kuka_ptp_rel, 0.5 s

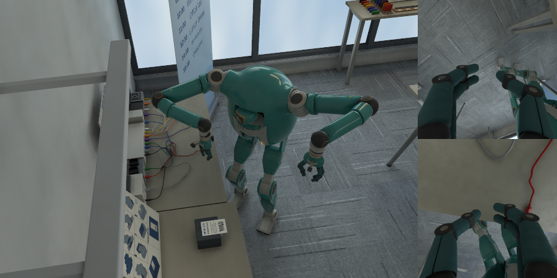R joints 83 64 -71 133 80 -87 -147, 337 -161 831, -5 -3 -100, -58 -81 5, 21, tips 0 -20 145, 12 18 147, -12 18 147. L joints 83 115 -61 122 -69 82 -60, 361 404 986, 1 -5 -100, 1 -100 5, 30, tips 0 24 145, 12 -23 146, -12 -23 146. Torso joints 433. Base. Camera 1543 618 2312, -62 -39 -69, -49 87 -5

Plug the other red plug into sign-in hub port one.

R: PTP_REL {A1 0.06, A2 -0.16, A3 -0.02, A4 -0.19, A5 0.04, A6 -0.06, A7 -0.03}
R: GRIP(21.6)
L: PTP_REL {A1 -0.06, A2 -0.10, A3 -0.07, A4 -0.22, A5 -0.03, A6 -0.02, A7 -0.16}
L: GRIP(30.0)
SET_base({forward -75.9, left -71.3, turn_left 3.12})
